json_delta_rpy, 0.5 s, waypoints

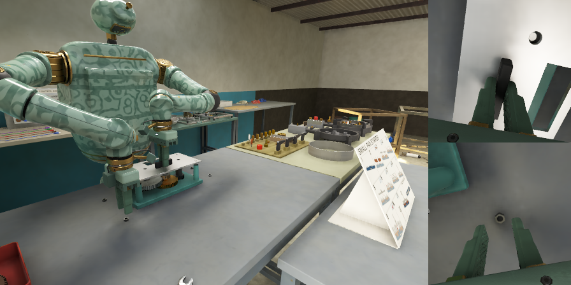R 464 -207 44, 0 0 -100, 100 -3 0, 30. L 388 -14 108, 0 -1 -100, -100 4 0, 11. Base. Camera 1049 -484 399, -64 72 -26, 74 67 1

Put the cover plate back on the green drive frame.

{"right": {"position": {"x": -0.3, "y": -0.1, "z": 0.2}, "rotation": {"roll": 0.1, "pitch": -0.1, "yaw": 0.0}}, "left": {"position": {"x": -0.1, "y": -0.1, "z": -10.7}, "rotation": {"roll": 0.0, "pitch": 0.1, "yaw": -0.2}, "grip": 0.00}, "base": {"forward": 0.1, "left": 0.0, "turn_left": 0.0}}
